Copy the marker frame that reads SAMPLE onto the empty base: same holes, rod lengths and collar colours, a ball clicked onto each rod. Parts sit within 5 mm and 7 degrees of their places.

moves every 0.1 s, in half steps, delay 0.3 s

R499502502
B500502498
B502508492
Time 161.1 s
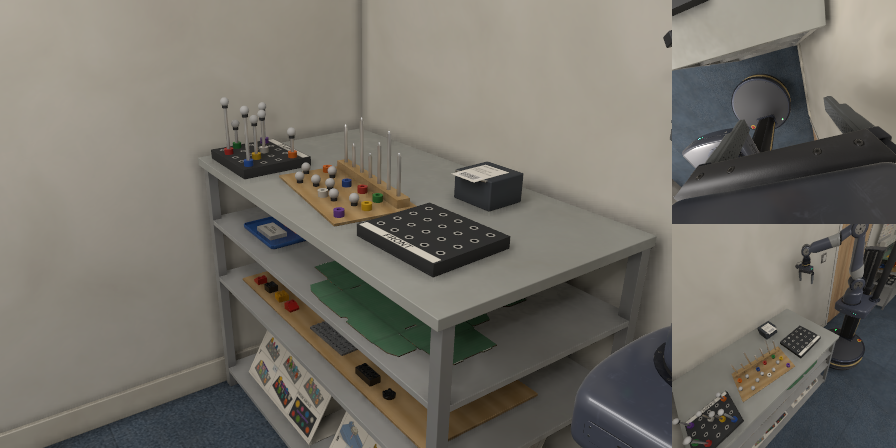C523 R649573507500600500582500558110e625491431

B504516485
R496500503 B506524478
B507531472
B509539465
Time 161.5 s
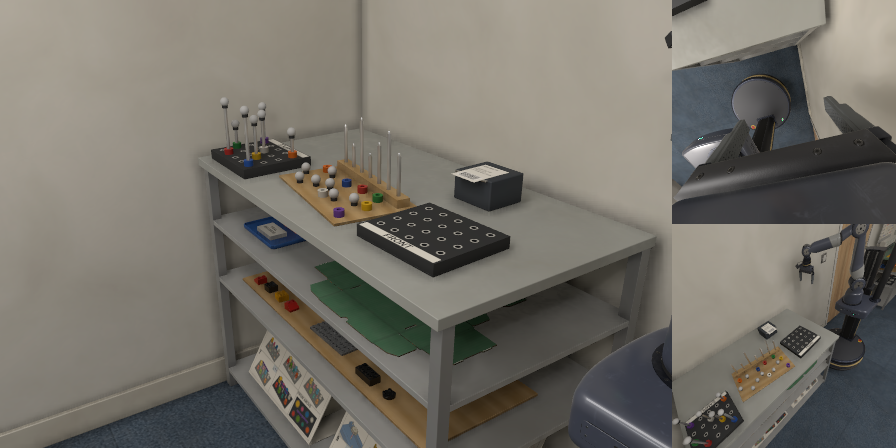C523 R649573506500600501583500556110e624491430

B511545460
B514551454
B515556448
B515559446
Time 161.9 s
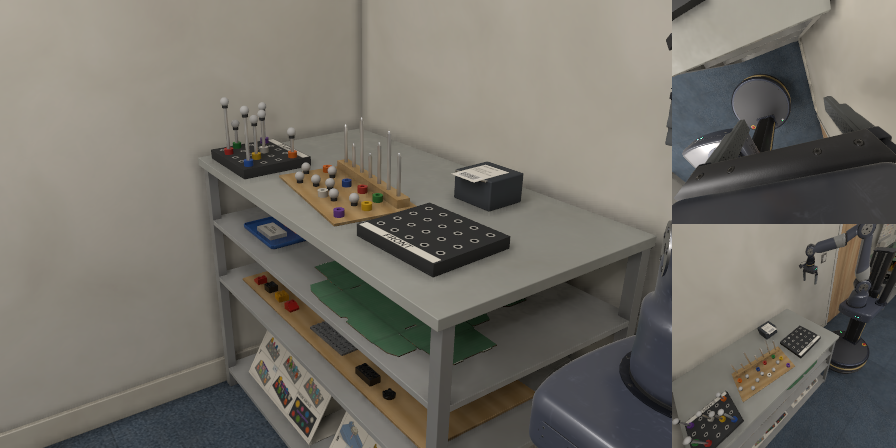C523 R644573499500600500587500549110e614491425

B517564442
B518566440
B519568437
B519568438
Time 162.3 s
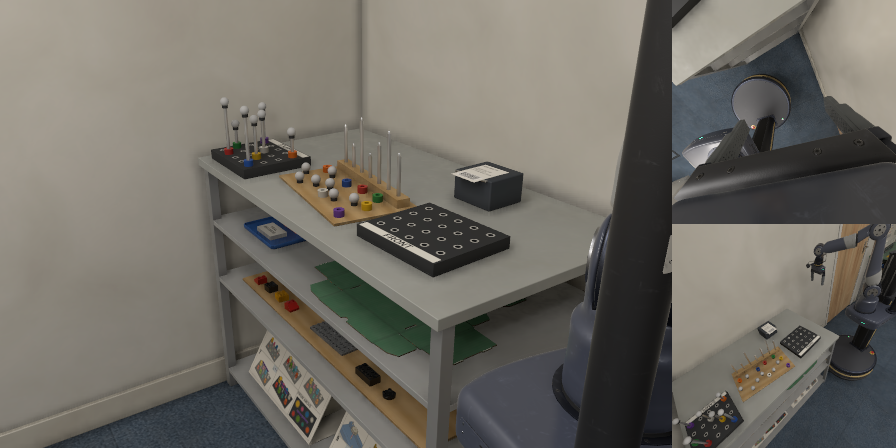C523 R635573486500600501594500534110e595491419

B519568438
B518567439
B517565441
B517562444
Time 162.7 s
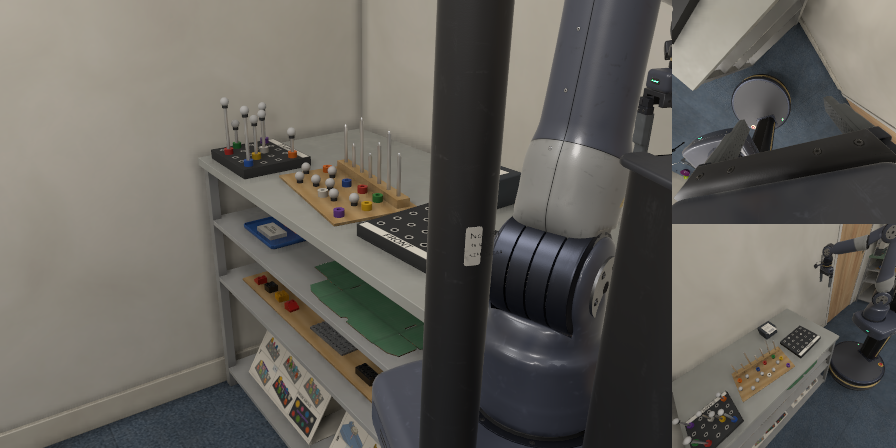C523 R623573474500600501599500516110e570491415

B516558447
B514553451
B512547457
B511541462
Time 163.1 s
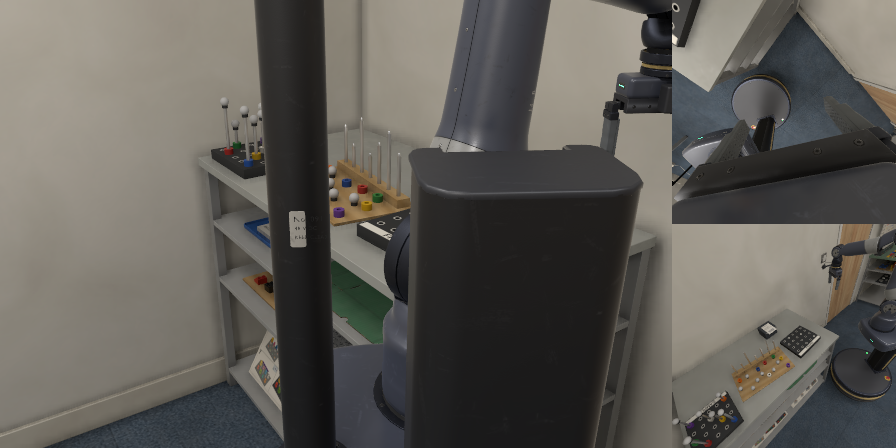C523 R609573465500600501600500498110e546491416

B508535468
B506527476
B505519483
B503511490
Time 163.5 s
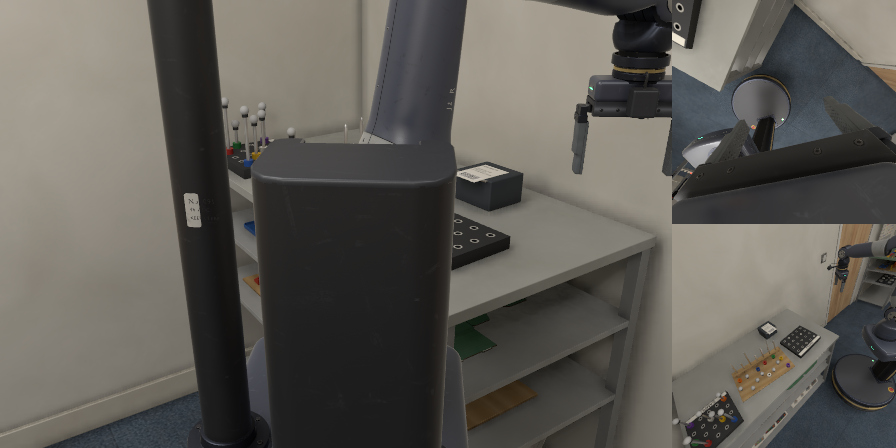C523 R598573460500600501599500486110e529491420

B501505495
B501505495
B504511489
B508520482
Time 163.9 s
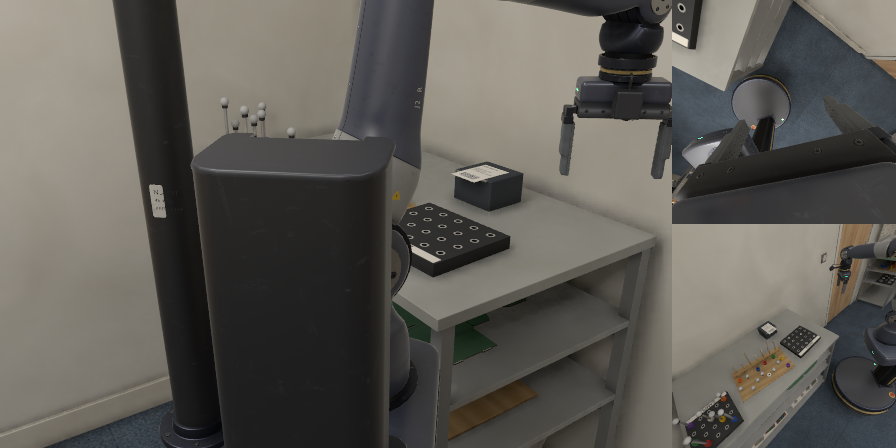C523 R594573459500600500598500481110e522491422

B511528475
B513535467
B516540461
B519546456
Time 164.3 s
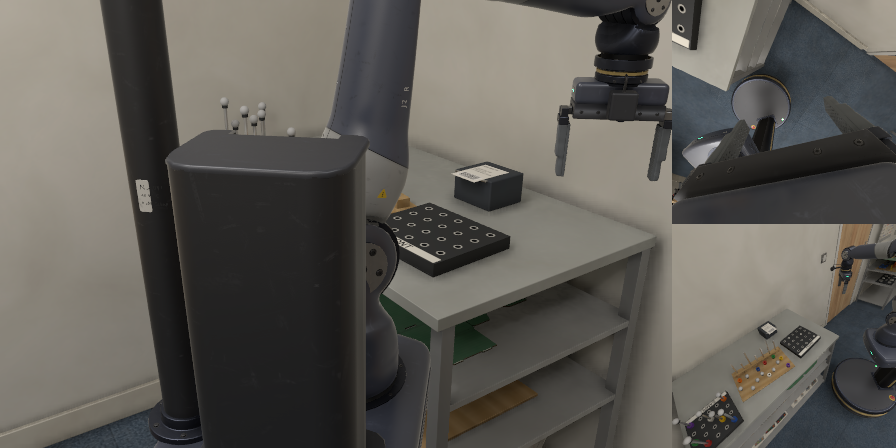C523 R591573458500600501597500477110e518491424

B521552451
B523556447
B525559443
B526561441
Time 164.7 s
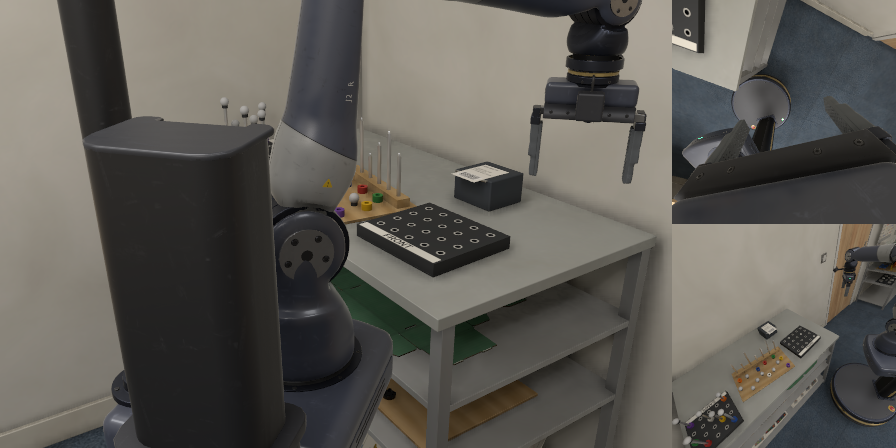C523 R581573457500600501594500465110e505491432

B526565438
B526565438
B527565438
B528565438
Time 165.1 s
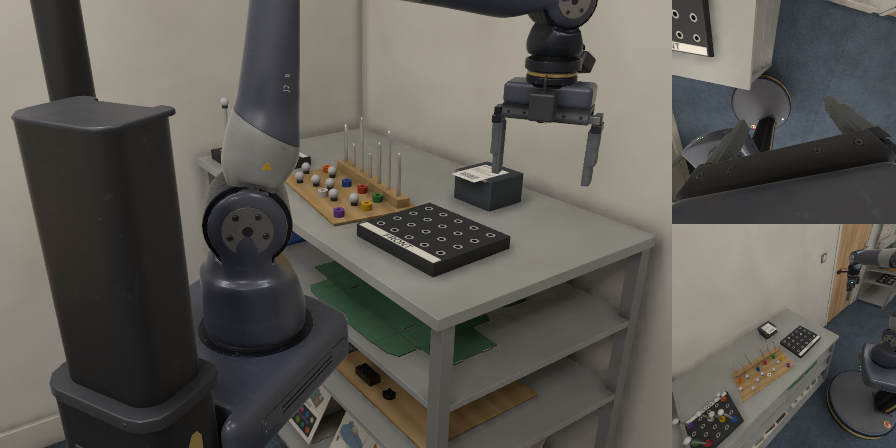C523 R568573459500600500586500450110e488491447

B527563440
B525561441
B524557445
B522552449
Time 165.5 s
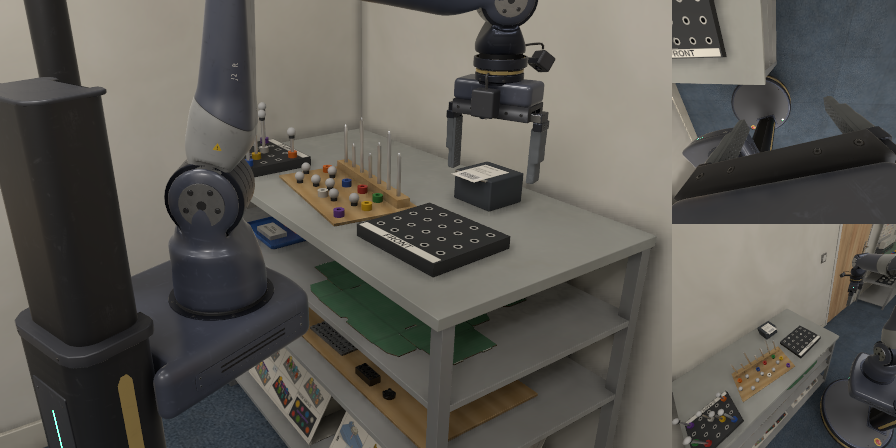C523 R552573463500600500575500434110e472491466

B520549453
B517543459
B515537465
B512530471
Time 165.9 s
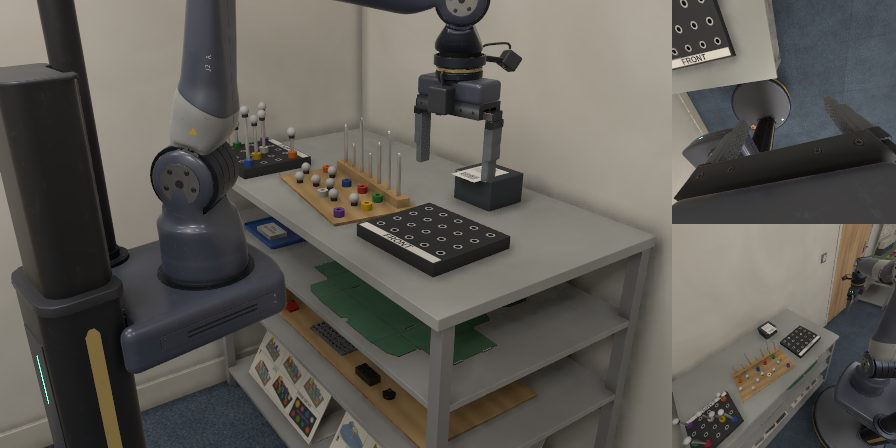C523 R541573469500600500564500423110e462491485

B509523478
B506516485
B503508493
hold
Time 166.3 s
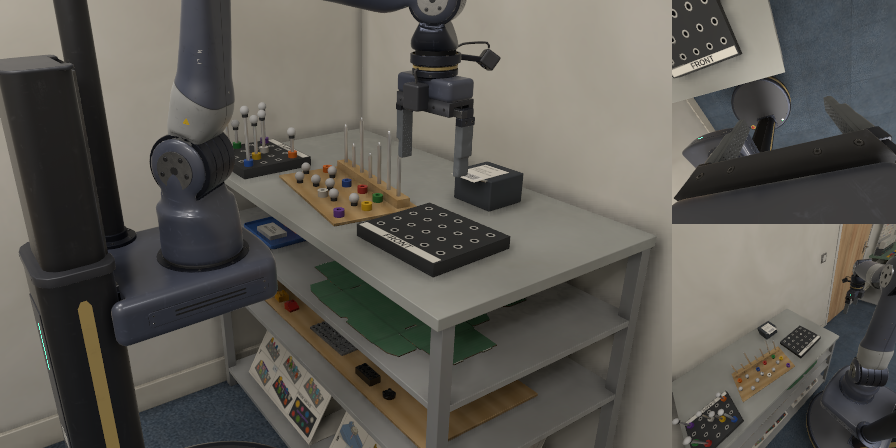C523 R534573474501600500556500417110e457491499

hold
hold
hold
R496508525500504500496
